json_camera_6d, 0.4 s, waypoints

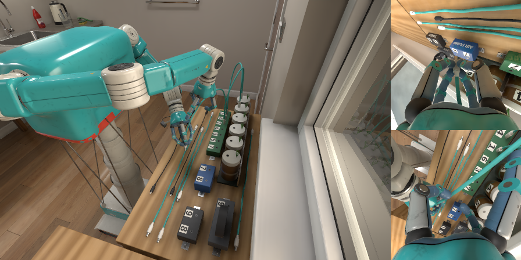R 26 -93 780, -10 64 76, 80 51 -32, 26, tips 0 -20 111, 95 0 109, 0 20 111, -96 0 109. L -40 51 773, 26 96 -13, -17 18 97, 7, tips 0 12 123, 10 0 123, 0 -9 122, -10 0 122. Base. Camera 672, -4 -75 -66
{"right": {"position": [0.026, -0.093, 0.780], "rotation": [0.596, -0.576, 0.559, 0.796, 0.512, -0.322], "gripper": 0.026, "thumb": [0.000, -0.020, 0.111], "index": [0.095, 0.000, 0.109], "middle": [0.000, 0.020, 0.111], "ring": [-0.096, 0.000, 0.109]}, "left": {"position": [-0.040, 0.051, 0.773], "rotation": [-0.949, 0.234, -0.210, -0.171, 0.176, 0.969], "gripper": 0.007, "thumb": [0.000, 0.012, 0.123], "index": [0.010, 0.000, 0.123], "middle": [0.000, -0.009, 0.122], "ring": [-0.010, 0.000, 0.122]}, "base": [0.000, 0.000, 0.000]}

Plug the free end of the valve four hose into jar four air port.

{"right": {"position": [0.025, -0.099, 0.772], "rotation": [0.596, -0.576, 0.559, 0.796, 0.512, -0.321], "gripper": 0.026, "thumb": [0.000, -0.020, 0.111], "index": [0.096, 0.000, 0.108], "middle": [0.000, 0.020, 0.111], "ring": [-0.096, 0.000, 0.109]}, "left": {"position": [-0.035, 0.044, 0.776], "rotation": [-0.946, 0.247, -0.210, -0.176, 0.151, 0.973], "gripper": 0.000, "thumb": [0.000, -0.009, 0.109], "index": [-0.019, 0.001, 0.099], "middle": [0.001, 0.018, 0.102], "ring": [0.017, 0.001, 0.102]}, "base": [0.000, 0.000, 0.000]}
